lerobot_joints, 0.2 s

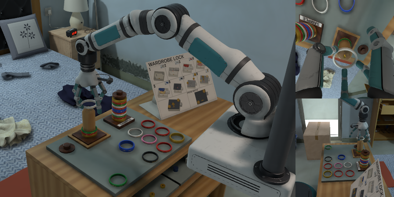R joints 0 57 63 0 60 -52, 747 2 198, -1 0 -100, 62 79 -1, 65, tips 0 -40 146, 89 -29 145, 24 34 147, -24 32 146, -89 -29 145. Torso joints 771. Base. Camera -166 942 908, 49 -74 -47, -82 -57 5
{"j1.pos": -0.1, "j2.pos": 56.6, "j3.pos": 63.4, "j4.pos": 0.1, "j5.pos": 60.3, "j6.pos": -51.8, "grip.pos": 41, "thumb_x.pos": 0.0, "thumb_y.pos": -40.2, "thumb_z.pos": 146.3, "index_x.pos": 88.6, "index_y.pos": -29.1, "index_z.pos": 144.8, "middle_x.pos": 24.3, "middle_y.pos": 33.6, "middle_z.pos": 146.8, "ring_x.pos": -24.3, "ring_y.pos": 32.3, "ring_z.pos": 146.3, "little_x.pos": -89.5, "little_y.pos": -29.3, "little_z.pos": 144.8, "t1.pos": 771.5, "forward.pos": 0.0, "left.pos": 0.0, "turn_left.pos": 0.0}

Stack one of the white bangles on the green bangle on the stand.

{"j1.pos": -0.1, "j2.pos": 57.4, "j3.pos": 62.8, "j4.pos": 0.0, "j5.pos": 59.8, "j6.pos": -51.8, "grip.pos": 32, "thumb_x.pos": 0.0, "thumb_y.pos": -32.2, "thumb_z.pos": 144.1, "index_x.pos": 88.6, "index_y.pos": -29.2, "index_z.pos": 144.7, "middle_x.pos": 19.2, "middle_y.pos": 26.0, "middle_z.pos": 144.7, "ring_x.pos": -19.4, "ring_y.pos": 27.3, "ring_z.pos": 144.3, "little_x.pos": -89.6, "little_y.pos": -29.3, "little_z.pos": 144.7, "t1.pos": 771.5, "forward.pos": -0.2, "left.pos": -0.1, "turn_left.pos": 0.0}
